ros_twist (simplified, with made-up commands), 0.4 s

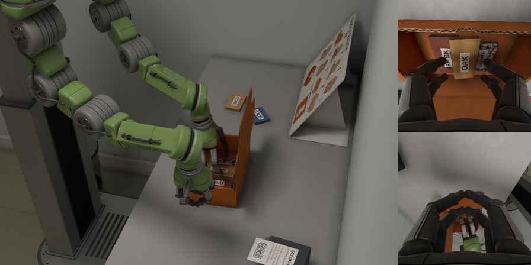R 524 -312 157, -2 26 -97, -100 -6 0, 0, tips 18 -6 146, 18 7 146, -18 7 146, -18 -6 146. L 515 -78 64, 24 1 -97, -5 100 0, 68, tips 18 42 146, 18 -42 147, -18 -42 147, -18 42 147. Base. Camera 867 -1279 1253, -24 72 -65, 96 29 -4

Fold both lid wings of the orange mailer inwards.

right_twist: {linear: {x: 0.030, y: 0.008, z: 0.019}, angular: {x: 0.00, y: 0.00, z: 0.00}}
right_gripper: {position: 0.040}
right_thumb: {thumb_x: 0.000, thumb_y: -0.065, thumb_z: 0.004}
right_index: {index_x: 0.000, index_y: 0.062, index_z: 0.007}
right_middle: {middle_x: 0.000, middle_y: 0.064, middle_z: 0.007}
right_ring: {ring_x: 0.000, ring_y: -0.065, ring_z: 0.007}
left_twist: {linear: {x: -0.006, y: 0.044, z: 0.132}, angular: {x: 0.00, y: 0.00, z: -0.28}}
left_gripper: {position: 0.043}
left_thumb: {thumb_x: 0.000, thumb_y: -0.036, thumb_z: 0.000}
left_index: {index_x: 0.000, index_y: 0.032, index_z: 0.000}
left_middle: {middle_x: 0.000, middle_y: 0.033, middle_z: 0.000}
left_ring: {ring_x: 0.000, ring_y: -0.034, ring_z: 0.000}
cmd_vel: {linear: {x: 0.000, y: 0.000}, angular: {z: 0.000}}
